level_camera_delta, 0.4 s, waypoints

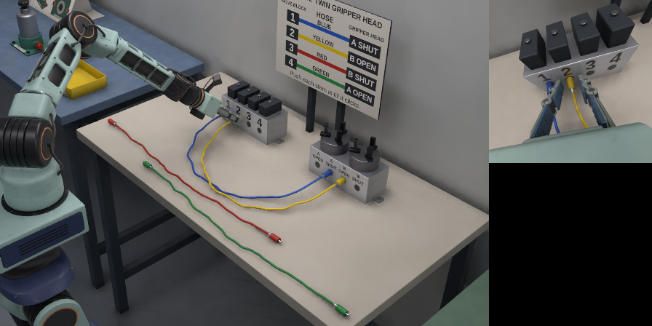R -38 1101 1838, 57 66 49, 66 0 -75, 36. Base. Camera 1156, 0 57 82, 100 0 0

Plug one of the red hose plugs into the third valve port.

R439457479502478498500 B500500500
